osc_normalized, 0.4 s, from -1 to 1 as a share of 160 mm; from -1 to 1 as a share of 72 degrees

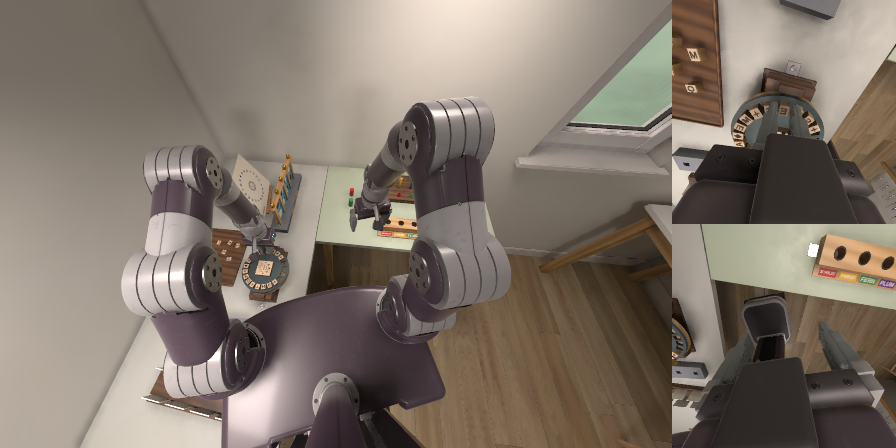R 357 -208 1008, 0 0 -100, 0 -100 0, 94. L 401 151 892, 0 0 -100, -27 -96 0, 20. Base. Camera 8 -16 1644, 50 -12 -86, -23 -97 0

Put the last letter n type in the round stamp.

[0.001, -0.002, -0.001, 0.000, 0.000, 0.000, -1.00, 0.085, 0.136, 0.176, 0.000, 0.002, 0.149, 0.59, 0.000, 0.000, 0.000]
